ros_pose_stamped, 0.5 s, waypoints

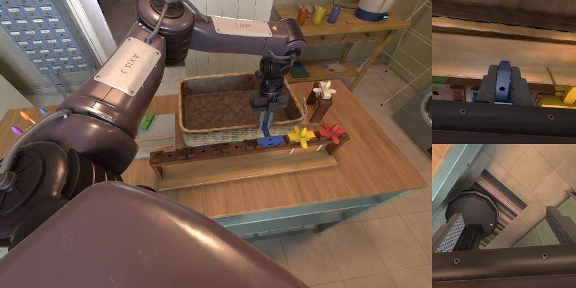R 495 -366 1175, 0 0 -100, 0 -100 0, 110. L 577 174 1040, -11 -12 -99, 71 -70 0, 17. Base. Head 36 54. Camera 116 43 1542, 47 35 -81, 59 -80 0
right_pose: {position: {x: 0.4954, y: -0.3655, z: 1.1752}, orientation: {x: 1.000, y: -0.001, z: -0.001, w: 0.000}}
right_gripper: {position: 0.1100}
left_pose: {position: {x: 0.5773, y: 0.1736, z: 1.0395}, orientation: {x: 0.920, y: 0.383, z: -0.076, w: 0.033}}
left_gripper: {position: 0.0169}
base: {forward: 0.0000, left: 0.0000, turn_left: 0.000}
head: {pan: 0.635, tilt: 0.946}

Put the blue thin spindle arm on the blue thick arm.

right_pose: {position: {x: 0.4955, y: -0.3653, z: 1.1751}, orientation: {x: 1.000, y: -0.001, z: -0.001, w: 0.000}}
left_pose: {position: {x: 0.5583, y: 0.1539, z: 1.0355}, orientation: {x: 0.917, y: 0.382, z: -0.106, w: 0.044}}
left_gripper: {position: 0.0001}
base: {forward: 0.0001, left: 0.0001, turn_left: 0.000}
